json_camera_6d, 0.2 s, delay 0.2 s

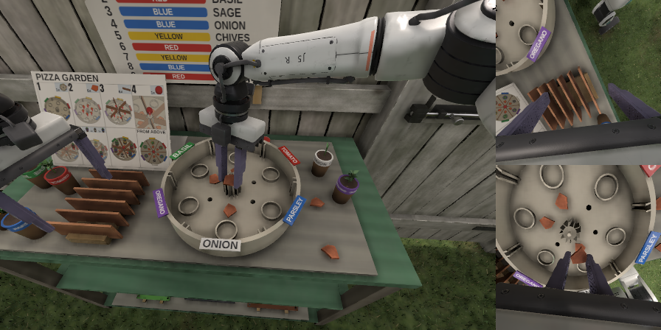R -43 33 495, -7 78 62, 86 36 -36, 33. L -357 68 425, 0 69 72, -36 67 -65, 128. Base. Head -5 46. Camera 523, 0 -69 -72
{"right": {"position": [-0.043, 0.033, 0.495], "rotation": [0.505, -0.512, 0.695, 0.860, 0.363, -0.358], "gripper": 0.033}, "left": {"position": [-0.357, 0.068, 0.425], "rotation": [0.933, 0.260, -0.250, -0.360, 0.673, -0.646], "gripper": 0.128}, "base": [0.000, 0.000, 0.000], "head": [-0.088, 0.804]}

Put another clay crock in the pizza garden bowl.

{"right": {"position": [-0.106, 0.061, 0.542], "rotation": [0.610, -0.463, 0.643, 0.787, 0.445, -0.427], "gripper": 0.023}, "left": {"position": [-0.357, 0.068, 0.426], "rotation": [0.933, 0.259, -0.251, -0.360, 0.673, -0.646], "gripper": 0.128}, "base": [0.000, 0.000, 0.000], "head": [-0.088, 0.803]}
